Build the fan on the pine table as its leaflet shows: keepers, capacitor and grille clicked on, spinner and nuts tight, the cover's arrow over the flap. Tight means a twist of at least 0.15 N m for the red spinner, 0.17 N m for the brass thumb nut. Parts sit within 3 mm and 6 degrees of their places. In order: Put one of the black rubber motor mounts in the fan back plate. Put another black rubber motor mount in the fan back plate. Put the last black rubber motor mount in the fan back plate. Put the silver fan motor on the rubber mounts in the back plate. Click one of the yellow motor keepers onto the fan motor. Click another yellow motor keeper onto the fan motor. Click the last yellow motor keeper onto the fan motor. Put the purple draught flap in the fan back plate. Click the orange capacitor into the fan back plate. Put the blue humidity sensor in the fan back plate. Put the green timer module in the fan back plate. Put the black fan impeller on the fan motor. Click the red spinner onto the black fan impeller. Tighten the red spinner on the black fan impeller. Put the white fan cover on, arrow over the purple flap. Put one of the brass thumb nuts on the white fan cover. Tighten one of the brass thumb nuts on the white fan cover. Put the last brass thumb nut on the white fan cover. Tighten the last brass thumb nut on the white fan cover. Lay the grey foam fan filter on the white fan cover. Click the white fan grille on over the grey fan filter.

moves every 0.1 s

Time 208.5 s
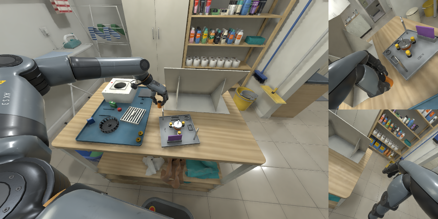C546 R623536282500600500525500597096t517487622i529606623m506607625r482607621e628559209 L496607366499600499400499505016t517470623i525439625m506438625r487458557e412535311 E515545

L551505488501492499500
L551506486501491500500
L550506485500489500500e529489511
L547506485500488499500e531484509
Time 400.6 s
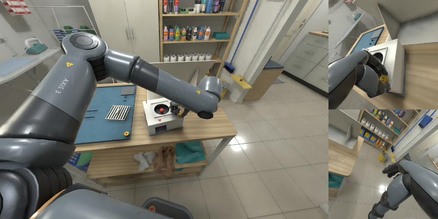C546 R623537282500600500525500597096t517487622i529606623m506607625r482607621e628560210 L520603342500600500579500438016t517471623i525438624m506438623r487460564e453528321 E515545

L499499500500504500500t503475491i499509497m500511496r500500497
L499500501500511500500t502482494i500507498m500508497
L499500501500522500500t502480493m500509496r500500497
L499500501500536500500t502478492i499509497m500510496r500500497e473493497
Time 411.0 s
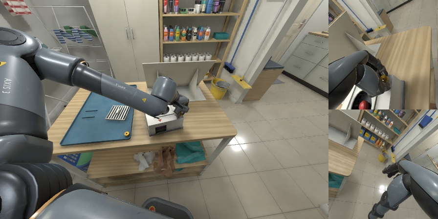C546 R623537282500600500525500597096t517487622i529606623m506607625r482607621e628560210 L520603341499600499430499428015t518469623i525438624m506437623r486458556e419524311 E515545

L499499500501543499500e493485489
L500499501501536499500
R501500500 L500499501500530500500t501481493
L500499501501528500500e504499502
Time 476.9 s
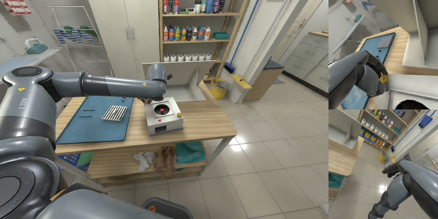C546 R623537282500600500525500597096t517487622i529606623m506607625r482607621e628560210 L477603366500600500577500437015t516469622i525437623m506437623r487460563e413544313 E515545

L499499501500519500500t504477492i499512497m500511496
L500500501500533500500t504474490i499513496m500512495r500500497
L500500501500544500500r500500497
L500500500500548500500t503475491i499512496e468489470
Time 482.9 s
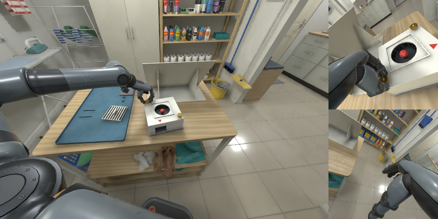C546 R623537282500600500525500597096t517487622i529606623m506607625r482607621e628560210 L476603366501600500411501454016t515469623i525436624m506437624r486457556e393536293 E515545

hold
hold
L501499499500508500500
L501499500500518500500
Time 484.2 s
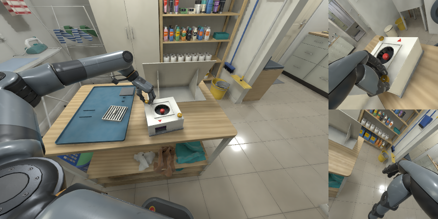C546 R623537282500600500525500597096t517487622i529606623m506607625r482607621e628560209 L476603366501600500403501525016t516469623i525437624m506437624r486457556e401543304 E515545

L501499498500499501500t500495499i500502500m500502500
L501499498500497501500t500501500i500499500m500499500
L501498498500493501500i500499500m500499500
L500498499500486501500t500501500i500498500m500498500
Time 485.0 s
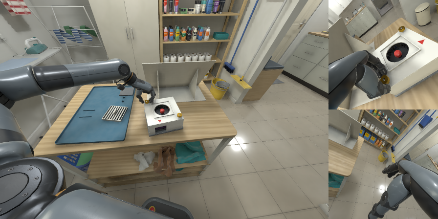C546 R623537282500600500525500597096t517487622i529606623m506607625r482607621e628560210 L476602366499600500406499466027t516476623i525431624m506432624r487458558e394538295 E515545

L501500500501461499500r500501505
L501500501501461499500m500499500r500501505
L501500500501460500500t500499500r500501505
L500500500501458500500r500501504
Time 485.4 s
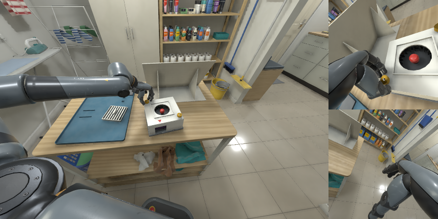C546 R623537283500600500525500597096t517487622i529606623m506607625r482607621e628560210 L476602365500600499441499419030t516477624i526431624m506431624r487459564e391538291 E515545

L501501501501453500500
L501501502500449500500t500496500i500502500m500504500
R500500500 L501501502500447500500t500495500i500504500m500505500
L500501502500450501500t500495500
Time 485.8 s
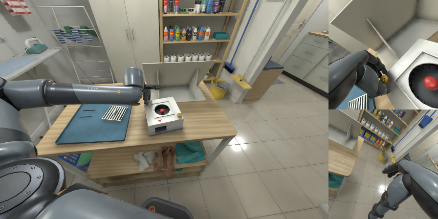C546 R623537283500600500525500597096t517487622i529606623m506607625r482607621e628560210 L477603366501600499511499401025t517474624i525432624m506433624r487460566e397543300 E515545

L500501501500461502500t500496500i500504500m500505500
L500500500500474502500t500501500i500504500
L499500500500488501500m500500499
L499500500500498501500t501491498m500504498
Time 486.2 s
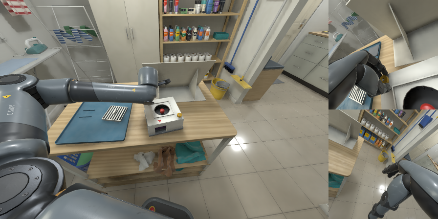C546 R623537282500600500525500597096t517487622i529606623m506607625r482607621e628560210 L477603366500600500550500414020t516473624i525437624m506436625r487460566e404547307 E515545

Lt502480494i500506498m500509496r500500497
L500500499t502478493i499507497m500510496
Lt502482494m500508497r500500497
R500500500 Lt502482494i499508497m500509496r500500497
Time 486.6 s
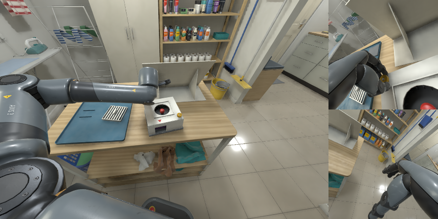C546 R623537282500600500525500597096t517487622i529606623m506607625r482607621e628560210 L477603366500600500550500413016t517469623i525437624m506437624r487460564e405547308 E515545

L499500501500502500500m500509497r500500497
L500500500500506500500r500500497
L500499500500514500500t502479493i499508497m500510496r500500497
L500500500500526500500t501482494i499507498m500509496
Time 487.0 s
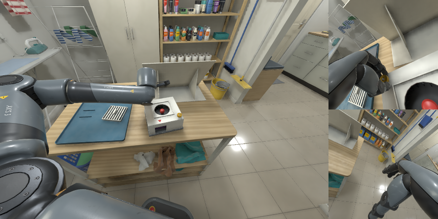C546 R623537282500600500525500597096t517487622i529606623m506607625r482607621e628560210 L477603366499600500540500409016t517469623i525438624m506437624r487460560e403546306 E515545

L500500500500536499500r500499497
L500499500500541499500t502479493i499508498m500510496
L500499500501539500500t502477492i499510497m500511496
L500499500501530500500t502476491m500511495r500499499
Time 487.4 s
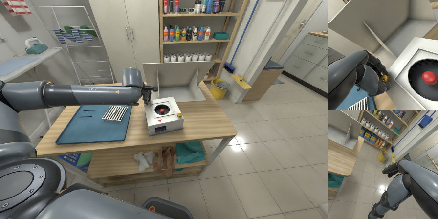C546 R623537282500600500525500597096t517487622i529606623m506607625r482607621e628560210 L477603366500600500492500400016t518469623i525437624m506438624r487459557e394543296 E515545

L500499500500520499500t501477491e495491490
L501499500500510499500t500478492m500510496r500498499
hold
Lt499479493i499510497m500509496
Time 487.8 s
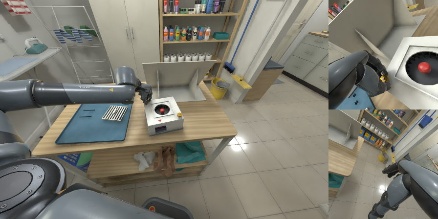C546 R623536282500600500525500597096t517487622i529606623m506607625r482607621e628560210 L477603366500600500468500405015t519469623i525437624m506438624r486457556e392540293 E515545

Lt498480493i499509497
L501499500500502500500t498481493i499508497m500508496
L501500500500507500500t498482494
L501500500500515500500t498482494m500508497
L501499500500526500500t498480493m500509496
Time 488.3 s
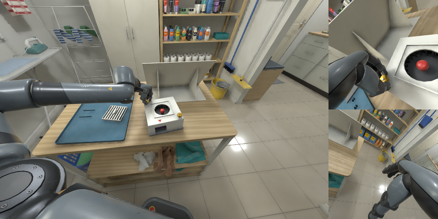C546 R623537282500600500525500597096t517487622i529606623m506607625r482607621e628560210 L477603366500600500461500408016t518470623i525437624m506437624r486457556e391540292 E515545

L500499500500532500500t498479492i499509497m500510496
L499499501500527500500t498478492m500511495
L499499501500518500500t498477492m500512495
L500499501500510500500i500508498
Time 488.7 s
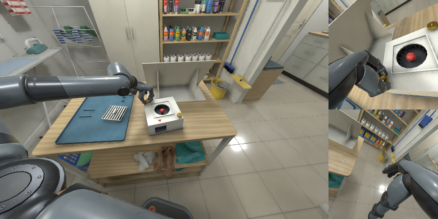C546 R623537282500600500525500597096t517487622i529606623m506607625r482607621e628560210 L477603365500600500427500432014t519469623i525439623m506437624r486457556e391538291 E515545

R500500501 L499499501t496478492
hold
Lt495481493i500507498m500510496
L500500501500499500500t496487496i500504499m500507498
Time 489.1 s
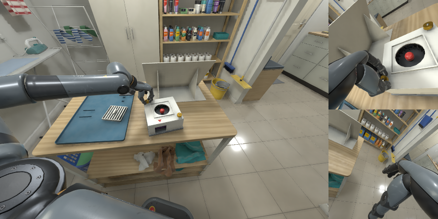C546 R623537283500600500525500597096t517487622i529606623m506607625r482607621e628560210 L476603365500600500425500434014t520468623i525439624m506437624r486457556e391538291 E515545

Lt499497499i500501499m500502499
L499499501500497500500t500501500i500499500m500499500
L500499501500493500500t500501500i500498500m500499500
R500500499 L500499501500486501500t499501500i500498500m500498500
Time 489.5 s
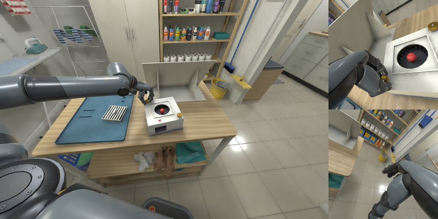C546 R623537283500600500525500597096t517487622i529606623m506607625r482607621e628560210 L477603365500600500431500428019t521471624i525437624m506436624r486457556e391538291 E515545

L500499501499474501500t499501500i500497500m500497500
R500500500 L500500500499464500500t496500500i500501501m500503500r501503511
L501501501500460500500t498492498i500501500m500504499r500503510
L501502501501462500500t500480494i499507498m500510497r500502506e511506516
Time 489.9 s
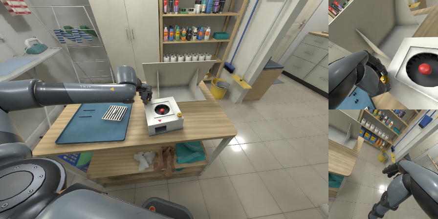C546 R623537282500600500525500597096t517487622i529606623m506607625r482607621e628560210 L477602366500600499470499405019t518472624i525436624m506436625r487460564e392541294 E515545

L501502500501470500500t503470489i499512496m500513494r500499498
L501501500500481500500t504470488i499511496r500500497
L500501501t506471488i499511496m500513494r500500497
Lt508472490i499510497r500500497
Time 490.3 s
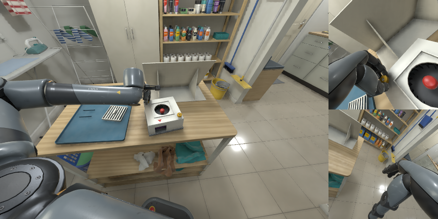C546 R623536282500600500525500597096t517487622i529606623m506607625r482607621e628560210 L477602366500600500500500400015t513469623i525438623m506437624r487459562e395542298 E515545

Lt509474490i499509497m500512494
Lt509475491i499508497m500512495r500500497
Lt508477492i499507498m500510496r500499497
Lt508479493i499506498m500509496
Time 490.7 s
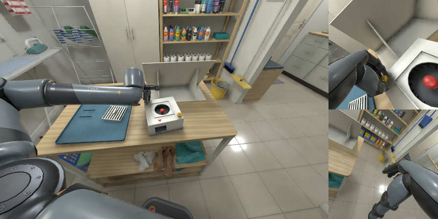C546 R623536282500600500525500597096t517487622i529606623m506607625r482607621e628560210 L477602366500600500500500400016t515470623i525438624m506437624r487459558e396542298 E515545

L500501501500502500500t507480494m500508497
L500501501500508500500t507481494i499506498r500499499
L500501501500514500500
L500501500500518500500
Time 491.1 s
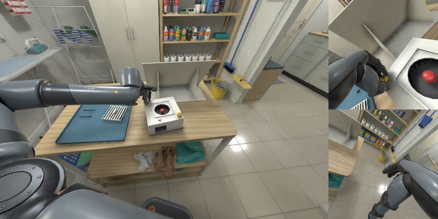C546 R623536282500600500525500597096t517487622i529606623m506607625r482607621e628560210 L477602366500600501485501401016t518470623i525437624m506438624r486457557e394542296 E515545

L500501500500518500500t505480493
L501501501500511500500t504478493i499508498m500508497
Lt503477492i499510497m500509496
hold
hold
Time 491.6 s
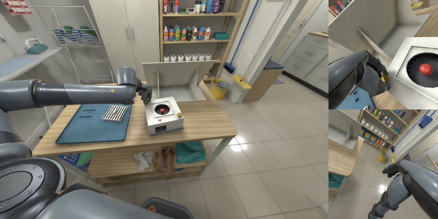C546 R623536282500600500525500597096t517487622i529606623m506607625r482607621e628560210 L477603366500600501472501404015t520469623i525437624m506438624r486457557e392541294 E515545

L502501500499505500500t502478492i499509497m500508497
L502501500499511500500m500507497
L502501500500514500500t501479493
L502501500500514500500t501480493
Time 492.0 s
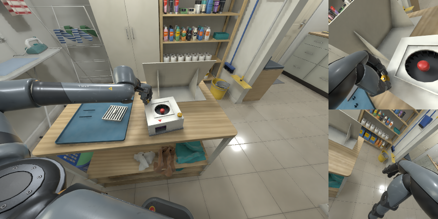C546 R623536282500600500525500597096t517487622i529606623m506607625r482607621e628560210 L477603366500600500461500408015t521469623i525437624m506439624r486457557e392540293 E515545

L502501500500509500500t500480493
hold
Lt498480493m500506498
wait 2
L501500500
L500500500t498485495i499507498m500504498
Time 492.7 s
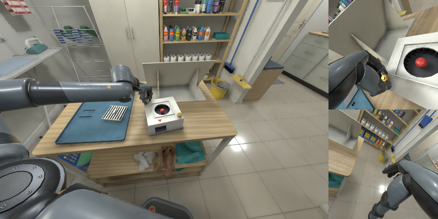C546 R623536282500600500525500597096t517487622i529606623m506607625r482607621e628560210 L476602366500600500454500411015t521469623i525436624m506439624r486457557e391539292 E515545

Lt499495499i500502500m500501500
Lt500501500i500499500m500499500
Lt500501500i500499500m500499500
L500501500t500502500i500499500m500498500
Lt499502500i500498500m500497500
R500500500 Lt499506500i501494500m500492500r500501502
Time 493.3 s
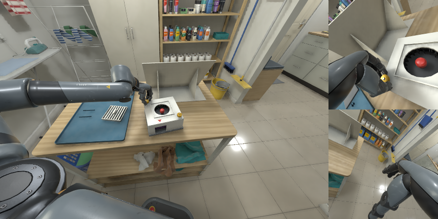C546 R623536282500600500525500597096t517487622i529606623m506607625r482607621e628560210 L476603366500600500454500411021t522472624i525434624m506436624r486457557e391539291 E515545

Lt497507500m500491500r500501505
Lt496505500m500494500r500501505
Li500499500r500501505
L500498500r500501505
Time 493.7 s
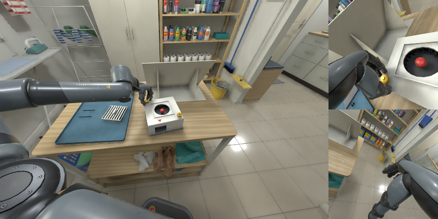C546 R623536282500600500525500597096t517487622i529606623m506607625r482607621e628560210 L476603366500600500453500412033t518478624i526429624m506428624r487459562e391539291 E515545

L501492500t499500500r500501505
L501485500t499500500
L501479499
L500477499
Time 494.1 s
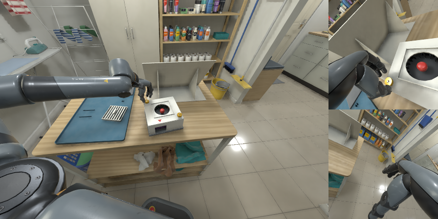C546 R623536282500600500525500597096t517487622i529606623m506607625r482607621e628560210 L476596366500600500454500411033t517478624i526429624m506428624r487460567e391537291 E515545

L500479500
L499485500
L499492500
hold
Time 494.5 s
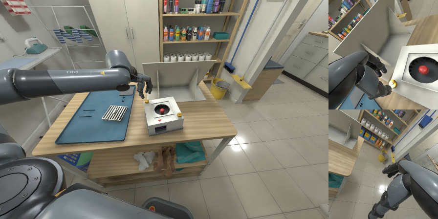C546 R623536282500600500525500597096t517487622i529606623m506607625r482607621e628560210 L476590366500600500453500411033t517478624i526429624m506428624r487460567e391535290 E515545

hold
L500500500
Li500499500
Lt500507502i501490501m500496501r500500501
Lt499526501i502475499m500480500r500499513
Lt500543494i504458491m500461495r499474541
Lt500549483i505454483m500454488r495438546
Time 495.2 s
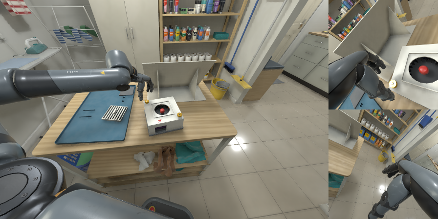C546 R623536282500600500525500597096t517487622i529606623m506607625r482607621e628560210 L476590366500600500454500411077t516501625i528405623m506410624r487458583e391535290 E515545

Lt501535483i503468485m500462485r493412522
Li502481489
Lm500488492
Lt500504495r499490493
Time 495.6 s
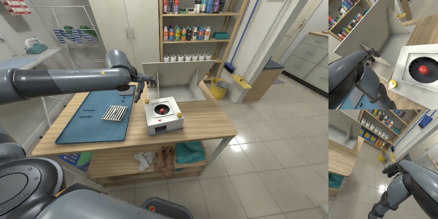C546 R623536282500600500525500597096t517487622i529606623m506607625r482607621e628560210 L476590366500600500453500411096t517535609i532371608m506372610r480372606e391535290 E515545

Li500499499
Lt500501498
L499500502t500498502i499505504m500503503r500502502
L493500509500497500500t500494506i499511508m500508507r501508507
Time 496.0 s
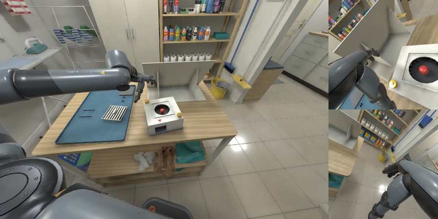C546 R623536282500600500525500597096t517487622i529606623m506607625r482607621e628560210 L476590366500600500454500411096t517536607i532371607m506369608r480370604e391536290 E515545

L486501517499494500500t500488509i498513510m500512509r501511510
L478505526499492500500i499512509m500512509r501511509
L472509534500490500500t500489506i499511507m500512508r501511508
L469512537500489500500t500492504i499505503m500511507r501511507e504503507
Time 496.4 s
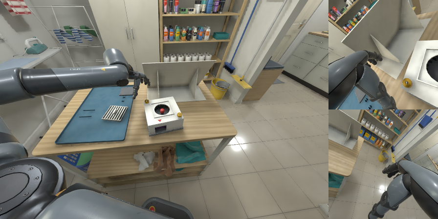C546 R623536282500600500525500597096t517487622i529606623m506607625r482607621e628560210 L467592377500600499464499407096t517525616i530386619m506383619r481383615e392537292 E515545

L468513538500489500500t500494503i499506503m500505503r501505503
L469513539501490500500t500496502m500504503r500505503
L468514539501490500500t499500500i500501501m500499500
L468514539501489500500t500499500i500503501m500503501
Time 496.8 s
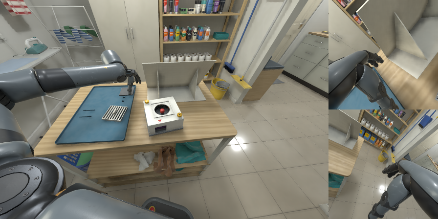C546 R623537282500600500525500597096t517487622i529606623m506607625r482607621e628560210 L453598394500600499479499402096t517518619i529391621m506390623r482390620e394540296 E515545

L468515538501489500500i500500501m500501500
L468515538500489500500t500492502i500503501m500503501
L469515538500489500500t500483505i500507502m500505501
L471515536501490500500t500475505i499513503m500508501
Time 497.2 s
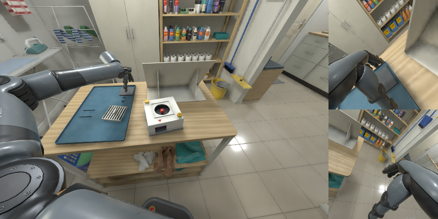C546 R623537282500600500525500597096t517487622i529606623m506607625r482607621e628560210 L439605411500600498496498400096t517511621i529395624m506392624r482391620e401546304 E515545

L474515532501491500500t500504499i500497499m500499500e519511517
L480513523501492501500i501491497m500496500
L488510515501494501500t500516497
L494506508
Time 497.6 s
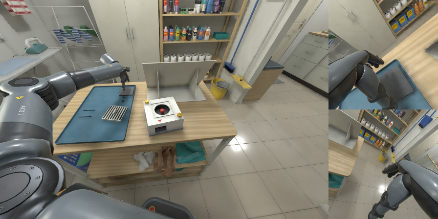C546 R623537282500600500525500597096t517487622i529606623m506607625r482607621e628560210 L430611421500600498508498400096t517513621i529394624m506392624r482391620e408550310 E515545

hold
hold
Li500498499
L500501500
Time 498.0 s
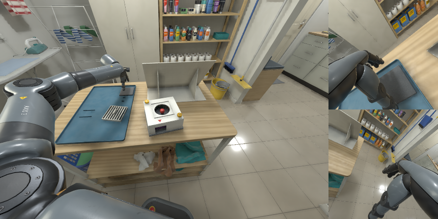C546 R623537282500600500525500597096t517487622i529606623m506607625r482607621e628560210 L430611422500600499508499400096t517515621i529394623m506391624r482391620e408551311 E515545

L502509500
L503517500
L502520500501501500500
L502518501
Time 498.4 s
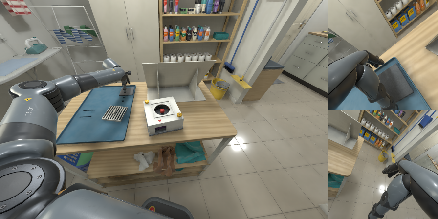C546 R623537282500600500525500597096t517487622i529606623m506607625r482607621e628560210 L430617422500600499507499400096t517515621i529395624m506391624r482391620e409554311 E515545

L502511500
hold
hold
hold
hold
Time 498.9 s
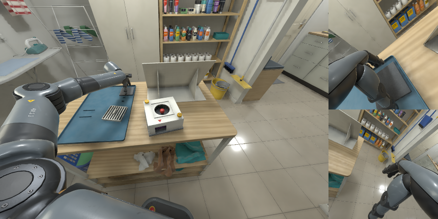C546 R623537282500600500525500597096t517487622i529606623m506607625r482607621e628560210 L431620422500600500507500400096t517515621i529396624m506391624r482391620e409555311 E515545

hold
L502504500
L503508501499500500500
L502510501
L501508500
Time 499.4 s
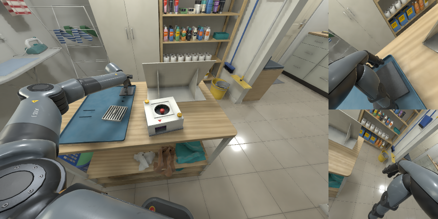C546 R623537282500600500525500597096t517487622i529606623m506607625r482607621e628560210 L432622422500600499507499400096t517515621i529396624m506391624r482391620e411556312 E515545

L500507500
L500506500
Li501495498
Li500496499
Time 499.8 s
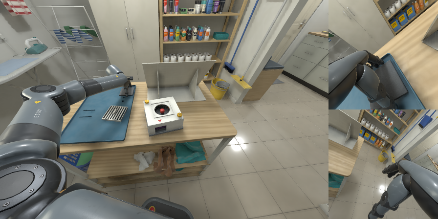C546 R623537283500600500525500597096t517487622i529606623m506607625r482607621e628560210 L432625423500600499507499400096t517515621i529395624m506391624r482391620e411557312 E515545

hold
Lm500499500
hold
L500501499500500500500
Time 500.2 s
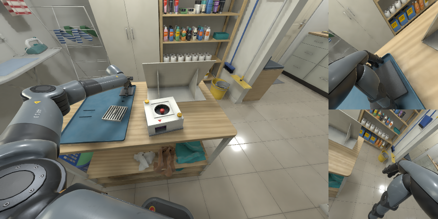C546 R623537283500600500525500597096t517487622i529606623m506607625r482607621e628560210 L432625422500600500507500400096t517515621i529392623m506391624r482391620e411557312 E515545

L500500499501500500500t500497501i500503501m500503500r500503501
Lt500491503i499509502m500509501r501509501
Lt500488503i499512502m500512501r501512501
Lt500490502i499508501m500507501r500505500
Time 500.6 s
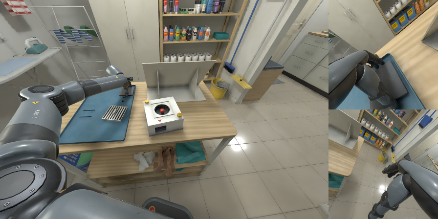C546 R623537282500600500525500597096t517487622i529606623m506607625r482607621e628560210 L432625422500600501507501400096t517511622i529399624m506398624r483399621e410557311 E515545

Lt500502500i500503501m500501501r500501500
Lt500497501i500504501r500501500
Lt500492503i500506502m500501501
Li500505501m500501500
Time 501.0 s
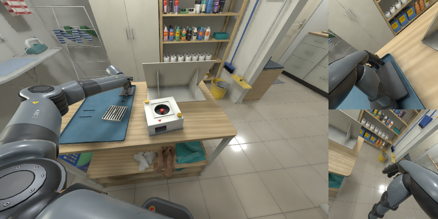C546 R623537283500600500525500597096t517487622i529606623m506607625r482607621e628560210 L432625422500600501507501400096t516512622i528400625m506398625r483400621e410557312 E515545

R500500500 Lt501487504i499508501m500505500r500502500
Lt501489503
hold
Lr500502501
hold
L500500500
L500497500
